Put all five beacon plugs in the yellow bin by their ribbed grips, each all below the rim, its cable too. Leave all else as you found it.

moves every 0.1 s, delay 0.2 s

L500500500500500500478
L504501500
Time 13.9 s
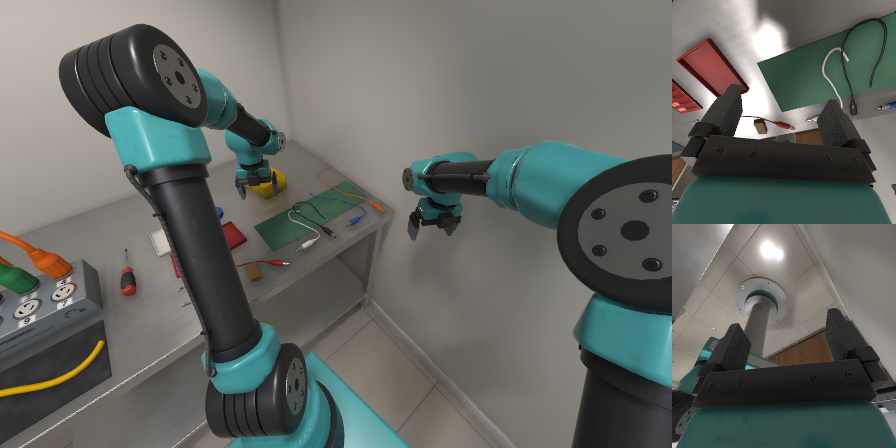C546 R567630365500600499599500517094 L439632410500600500599500517094

L510501501500499500500
R500500500 L520503503500497500500
L530504504500495499500
L541505506501494499500
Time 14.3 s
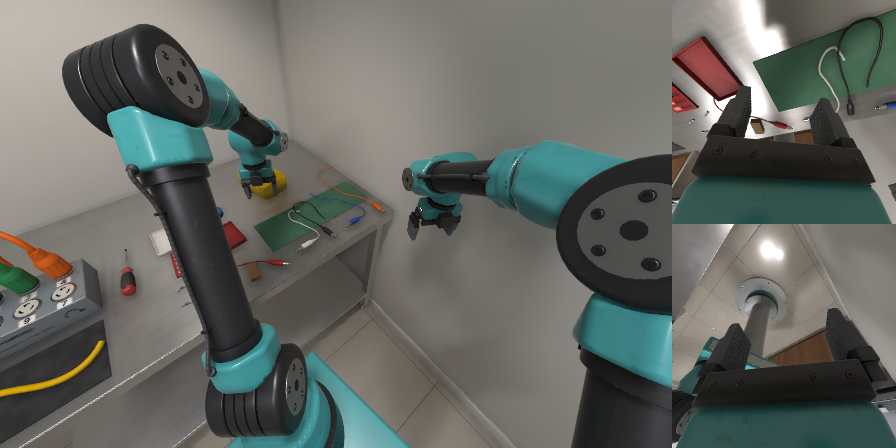C546 R567630365500600499599500517094 L444632410500600500598500519072

L547506507501494499500
L552506508501493499500
L551504507501493499500
L553503507500493499500
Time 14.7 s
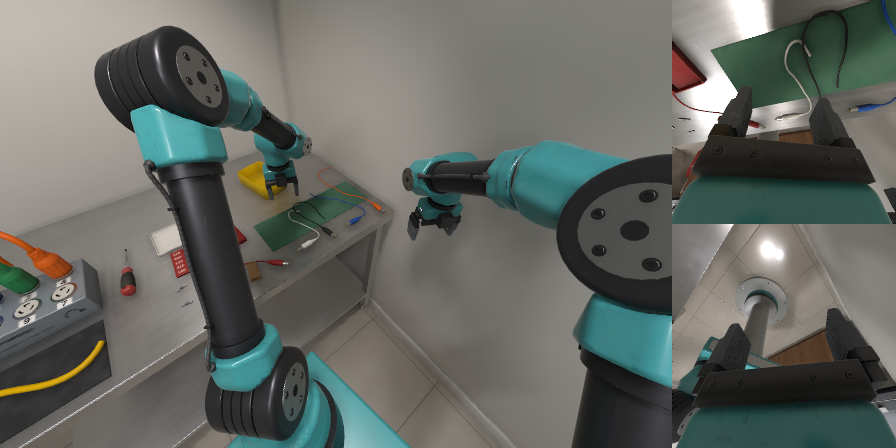C546 R568630365500600499599500517094 L464635413501600501596498528072

L552503508500493498500
L552503508501493498500
L552503507501493499500
L552503507501493499500
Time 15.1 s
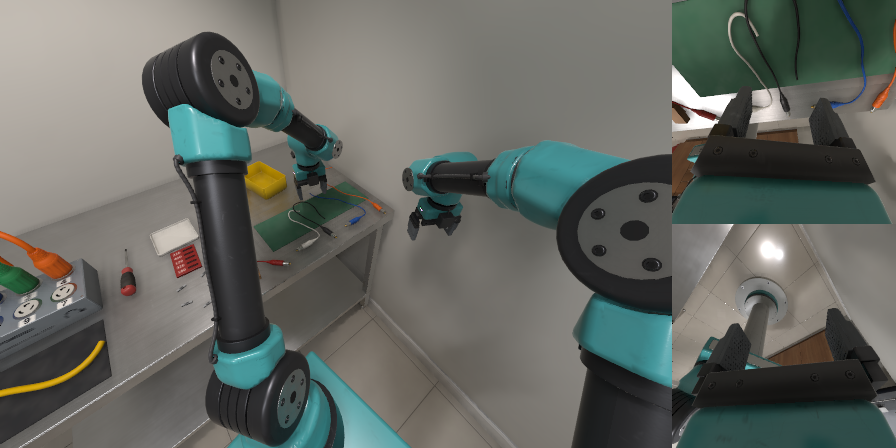C546 R568630365500600499599500517094 L487636417503600502592497539072

L553503507500493498500
L552504508500493498500
L551507508501493499500
L548511507501493499500
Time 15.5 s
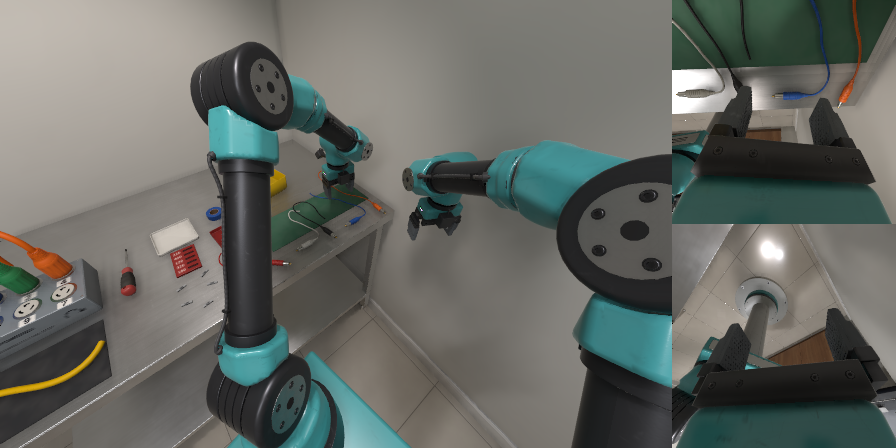C546 R568630365500600499599500517094 L510638420504600503587495549072

L543515506500494498500
L535517506500495499500
L526518505501496499500
L515516502501497499500
